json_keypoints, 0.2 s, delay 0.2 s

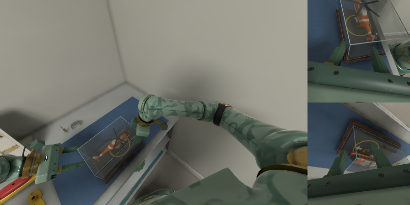R 386 -24 919, 8 35 -93, -96 28 2, 58. L 370 213 913, 12 -80 -59, -99 -16 2, 57. Base. Head -19 46. Camera 142 -26 1376, 66 -23 -72, -32 -95 0
{"right": {"points": [376.0, -65.9, 1030.7, 423.2, -34.7, 918.0, 348.8, -12.6, 919.7]}, "left": {"points": [355.7, 308.6, 983.9, 332.3, 206.6, 913.9, 407.7, 219.1, 912.3]}, "base": [0.0, 0.0, 0.000], "head": [-0.331, 0.801]}

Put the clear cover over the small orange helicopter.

{"right": {"points": [373.3, -76.0, 1047.4, 426.4, -46.5, 934.6, 340.4, -21.0, 936.5]}, "left": {"points": [357.3, 331.0, 999.6, 326.9, 228.0, 929.6, 415.6, 242.8, 927.2]}, "base": [0.0, 0.1, 0.000], "head": [-0.329, 0.801]}
